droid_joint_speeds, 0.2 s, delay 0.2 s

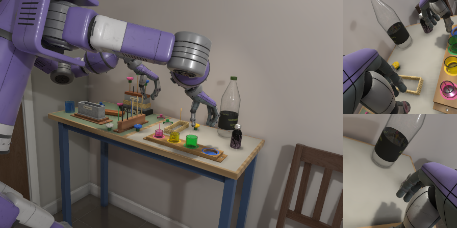R joints 102 66 -92 104 -138 64 -99, 551 -350 105, 0 1 -100, 88 -48 -1, 55, tips 15 12 124, 21 82 125, 4 82 125, -12 83 122. L joints 82 9 -55 97 37 -81 24, 526 -102 169, 1 -2 -100, -75 66 -2, 16, tips 15 -31 124, 21 -62 126, 4 -63 125, -12 -63 122. Torso joints 392. Base. Camera -348 -807 418, 80 54 -27, 57 -82 7

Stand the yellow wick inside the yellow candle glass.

[0.04, -0.33, 0.07, -0.45, 0.11, 0.39, 0.39, 0.43, 0.000, 0.000, 0.000, 0.000, 0.000, 0.000, 0.000, 0.000, 0.000, 0.000, 0.000, 0.000, 0.14, 0.30, 0.16, 0.17, 0.17, -0.21, 0.13, 0.83, 0.000, 0.000, 0.000, 0.000, 0.000, 0.000, 0.000, 0.000, 0.000, 0.000, 0.000, 0.000, 0.002, 0.000, 0.000, 0.00]
